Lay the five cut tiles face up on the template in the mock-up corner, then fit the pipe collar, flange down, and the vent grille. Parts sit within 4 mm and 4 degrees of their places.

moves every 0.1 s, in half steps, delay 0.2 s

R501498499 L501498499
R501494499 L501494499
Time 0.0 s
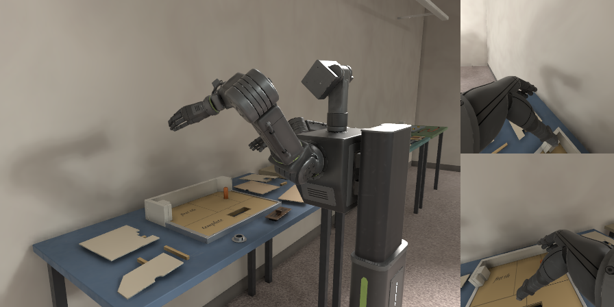C512 R525567605424559474465496593081t513490603i518589604m503590605r489590602l476588586e627559637 L459530534460555574588499548081t513510603i518411604m503411605r489410602l476412586e511508439

R501480499e500482500 L501480499e499482501
R503462500e500464500 L503462497e500464500
R503442500e500448500 L503442497e501446501
R504434498e500440500 L504434498e501440501
R503434497e497440500 L504434498e501440501
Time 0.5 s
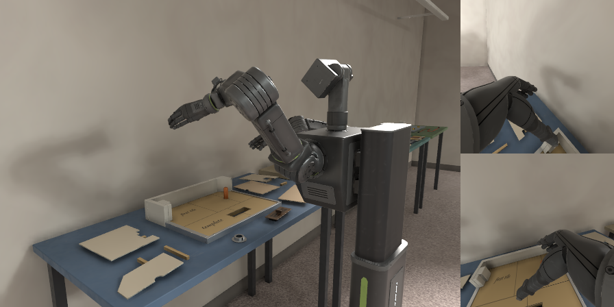C512 R525565605424559474465496593081t513490603i518589604m503590605r489590602l476588586e627557637 L459528534460555573588499548081t513510603i518411604m503411605r489410602l476412586e511506439

R501442499e500442500 L503442500e499442501
R501458499e500452500 L501456499e496448502
R501476499
hold
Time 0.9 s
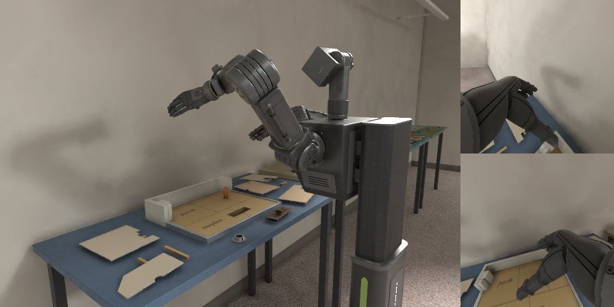C512 R526554605424559474465496593081t513490603i518589604m503590605r489590602l476588586e627548637 L459518534460555573588499548081t513510603i518411604m503411605r489410602l476412586e511496439

hold
hold
hold
R500496500501498501500
R497496500507496501500
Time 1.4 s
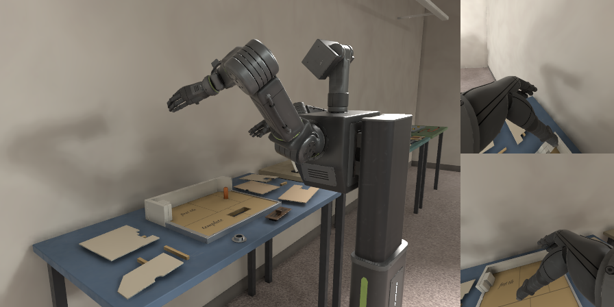C512 R525552605424559474465496593081t513490603i518589604m503590605r489590602l476588586e627544637 L459515534460555573588499548081t513510603i518411604m503411605r489410602l476412586e511492439

R492494503516490501500
R483492506524484501500
R475490509537478502500
R466488512550472503500
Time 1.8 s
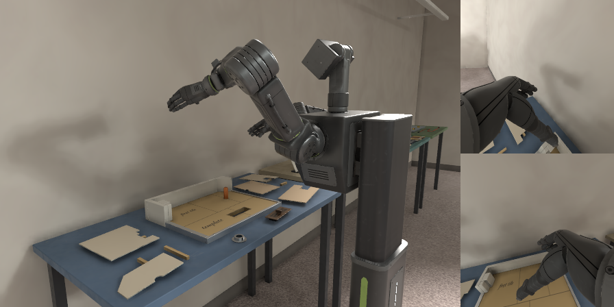C512 R524551605424560474462491592081t513490603i518589604m503590605r489590602l476588586e627544637 L459515534460555574588499548081t513510603i518411604m503411605r489410602l476412586e511492439

R459486517564466503500e493492502
R455486521578462502500e492490500
R451486525592458502500e492486500
R451488531609456501500
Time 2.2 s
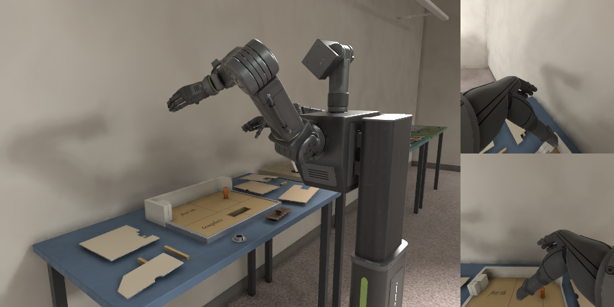C512 R519550608427566480448467579081t513490603i518589604m503590605r489590602l476588586e626544637 L459515534460555573588499548081t513510603i518411604m503411605r489410602l476412586e511492439

R450492535623454501500
R452496539639454499500
R455502545653452499500
R457506548664452498500
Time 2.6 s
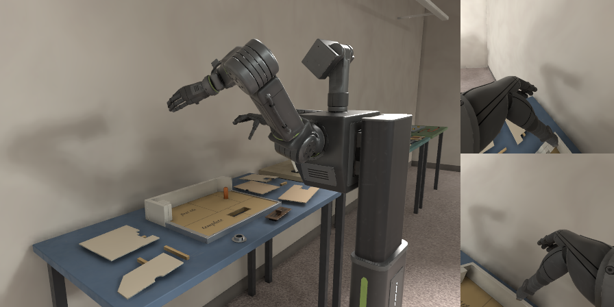C512 R511548613429571504434432533081t513490603i518589604m503590605r489590602l476588586e625542637 L459515534460555573588499548081t513510603i518411604m503411605r489410602l476412586e511492439

R462516552675452498500e492490500
R469524550685450499500e492492500
R476534549692448498500e492492500
R484546546697442499500
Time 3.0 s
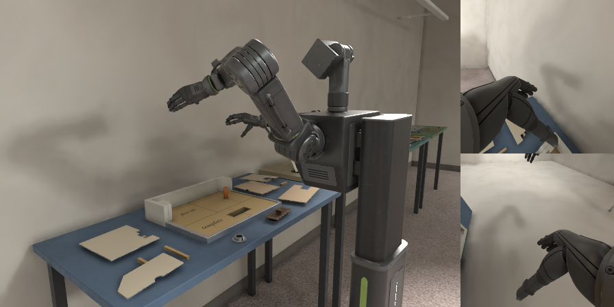C512 R503549623424549542435441452081t513490603i518589604m503590605r489590602l476588586e623539637 L459515534460555573588499548081t513510603i518411604m503411605r489410602l476412586e511492439

R494558544697436499500
R507572542694430496500e490482499
R522586540688422494500e491476497
R538598541679414491500e489474497
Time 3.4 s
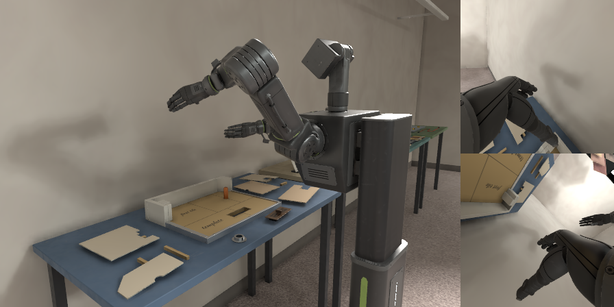C512 R500555630409499541460524412081t513490603i518589604m503590605r489590602l476588586e622538637 L459515534460555573588499548081t513510603i518411604m503411605r489410602l476412586e511492439

R556608545668406486500e491476497
R575612549654400480500e490482499
R593614556638396477500e490484499
R609608562619394470500e494482497
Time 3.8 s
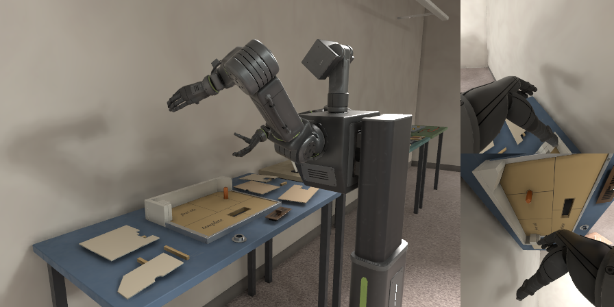C512 R505570635402489484495594465081t513490603i518589604m503590605r489590602l476588586e621535637 L459514534460555574588499548081t513510603i518411604m503411605r489410602l476412586e511493439

R622598569602394465500e491482497
R629584570584398461500e491484497
R632570570567404459500e491486497
R629554564553414459500e491484497
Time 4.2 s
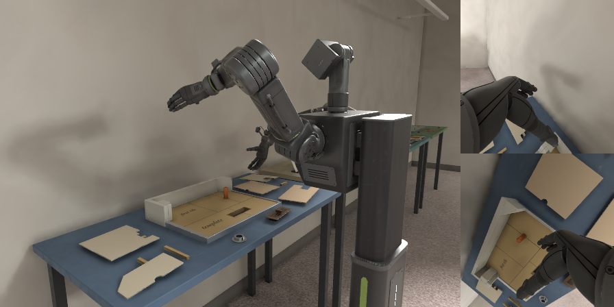C512 R523589644428531438511594534081t513490603i518589604m503590605r489590602l476588586e621532637 L459515534460555574588499548081t513510603i518411604m503411605r489410602l476412586e511492439

R620538559540424461500
R609524551529436464500
R592514543522448468500
R573506533513460474500
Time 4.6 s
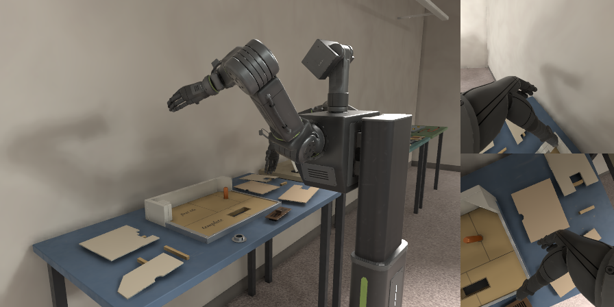C512 R545599655471562427506577563081t513490603i518589604m503590605r489590602l476588586e620530636 L459515534460555573588499548081t513510603i518411604m503411605r489410602l476412586e511492439

R551502521509470481500
R530500512
hold
hold
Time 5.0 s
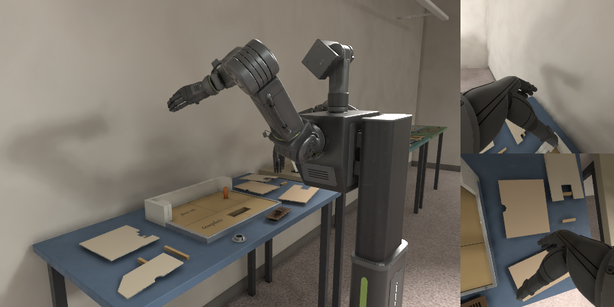C512 R558601660497570429502571570081t513490603i518589604m503590605r489590602l476588586e620529636 L459515534460555573588499548081t513510603i518411604m503411605r489410602l476412586e511492439

hold
hold
hold
hold
R501498496
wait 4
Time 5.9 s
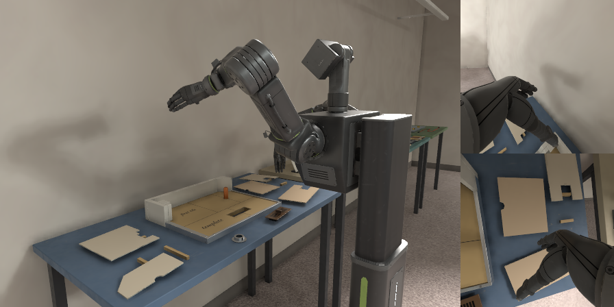C512 R559601661499571429501571571081t513490603i518589604m503590605r489590602l476588586e620529636 L459515534460555573588499548081t513510603i518411604m503411605r489410602l476412586e511492439

L501500499501500499500
L496504499506502497500
L492510500510506493500
L483520503518512487500e477534484
L478528506525516482500e470548477
L473534511532522478500e461566474
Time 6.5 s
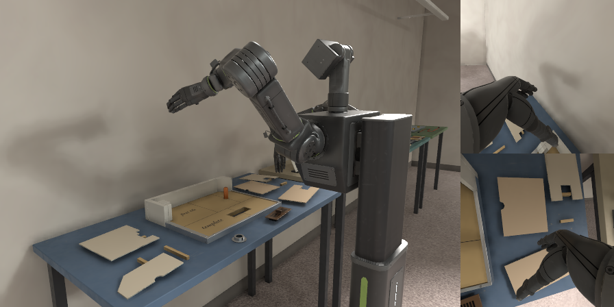C512 R559601661499571429501571571081t513490603i518589604m503590605r489590602l476588586e621529636 L458516534463553576588496547081t513510603i518411604m503411605r489410602l476412586e510494438

L472542518539526473500e451584470
L472546526546532472500e443604473
L473548538552538475500e437620479
R501498499 L476546549556544484500e433636489
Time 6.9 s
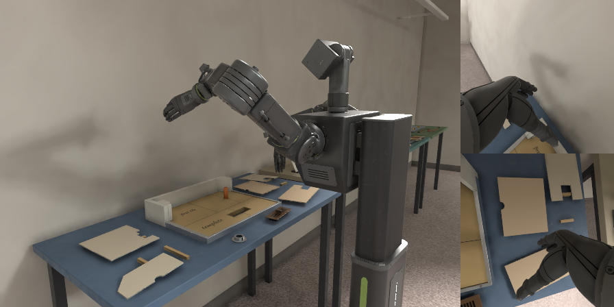C512 R559601660499571429501571571081t513490603i518589604m503590605r489590602l476588586e621529636 L455521537479542588592477533081t513510603i518411604m503411605r489410602l476412586e504503434

L485542563559550496500e429650508
L496536576560554513500e427662525
L517528593559558534500e426672549
L545520612557560559500e427674580
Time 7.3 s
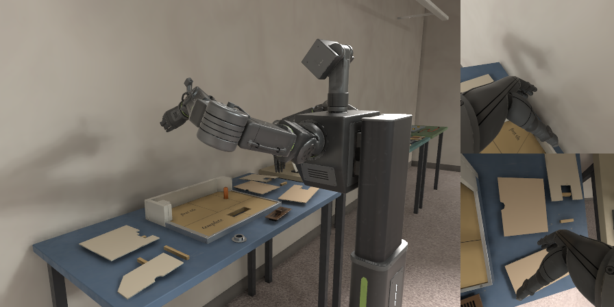C512 R558601660499571429501571571081t513490603i518589604m503590605r489590602l476588586e621529636 L451527546505514599593464501081t513510603i518411604m503410605r489410602l476412586e494523431

L586516631555564588500e431666608
L634512646553564613500e434648642
L685514654553564636500e442624666
L728520650555562651500e453596684
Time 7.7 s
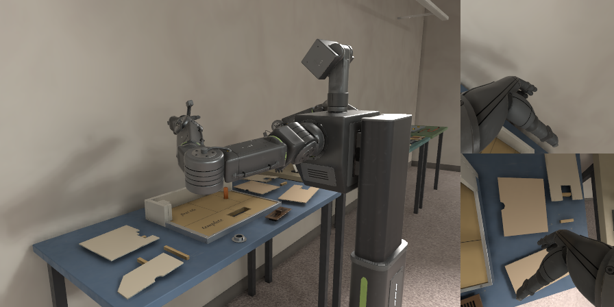C512 R558601660499571429501571571081t513490603i518589604m503590605r489590602l476588586e621529636 L459530563538492592593501462081t513510603i518411604m503410605r489410602l476412586e482550441

L760536636558560663500e466566693
L782558616561560671500e477536696
R503498497 L791584594567564674500e490510697
L785612572571568675500e504488697
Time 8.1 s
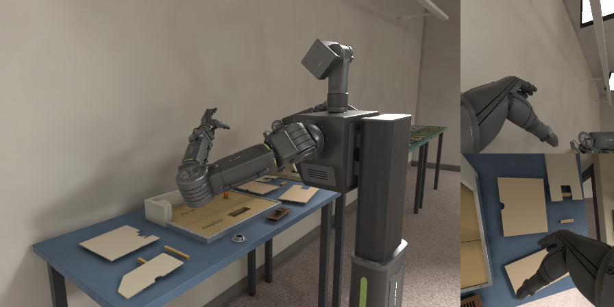C512 R558601661499571429501571571081t513490603i518589604m503590605r489590602l476588586e621529636 L495534587567511573543575450081t513510603i518411604m503410605r489410602l476412586e474568468

L764638549574574675500e516468692
L731660532577580672500e530454683
L690672520575584668500e543442673
L642672516574586664500e552434657
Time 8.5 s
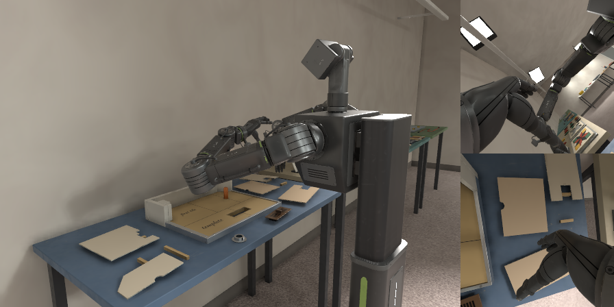C512 R559601661499571429501571571081t513490603i518589604m503590605r489590602l476588586e621529636 L540553598562550560446583487081t513510603i518411604m503410605r489410602l476412586e474569500

L597664517569586657500e562426644
L554646521563584648500e567428624
L522622526557578637500e569430607
L498594531549572626500e570434591
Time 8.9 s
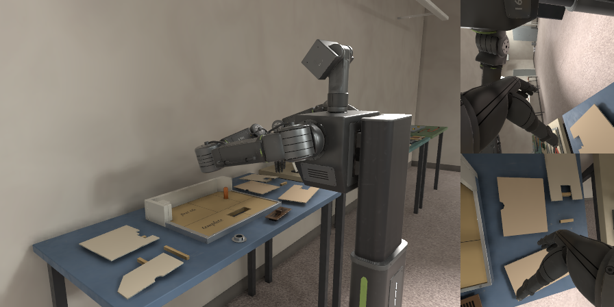C512 R559601661499571429501571571081t513490603i518589604m503590605r489590602l476588586e621529636 L562582602535570562411506545081t513510603i518411604m503410605r489410602l476412586e481560526

L483570536543564615500e569442576
L476546537537556601500e565448565
L475528535531546584500e554454548
L480516530523536569500e546466538
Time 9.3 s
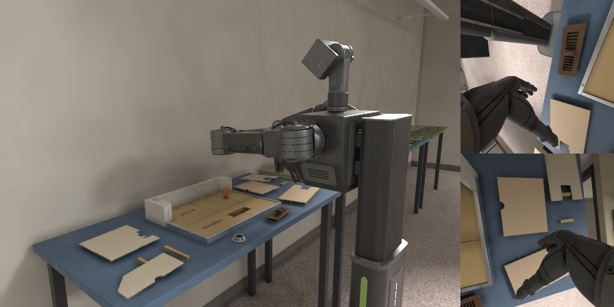C512 R559601661499571429501571571081t513490603i518589604m503590605r489590602l476588586e621529636 L562597607515569571448445565081t513510603i518411604m503410605r489410602l476412586e492550541

L484504523517526552500e536478529
L489500514512516534500e525486518
L494498506
hold
